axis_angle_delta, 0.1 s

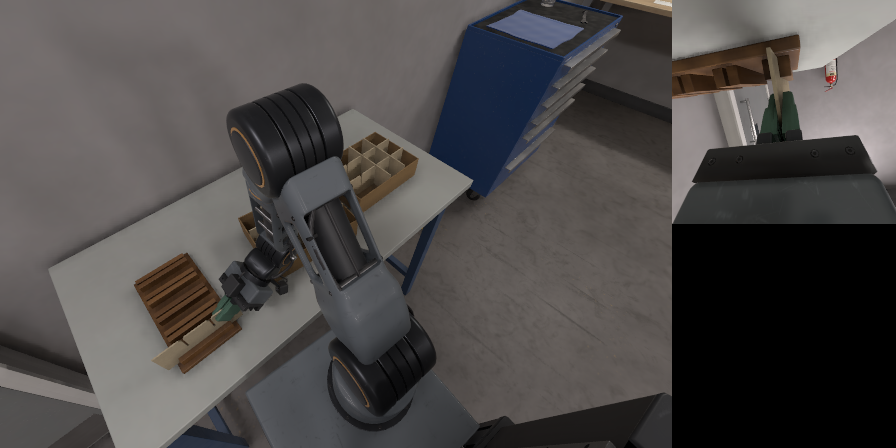R 341 165 69, -8 84 -53, -99 -10 -1, 2. Base. Camera 0 122 698, 49 -36 -79, -59 -81 0

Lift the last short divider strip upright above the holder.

position: 0.1 -0.2 0.7; rotation: -1.00 -0.01 0.00 2.5; gripper: 0.0
base: 0.0 0.0 0.0
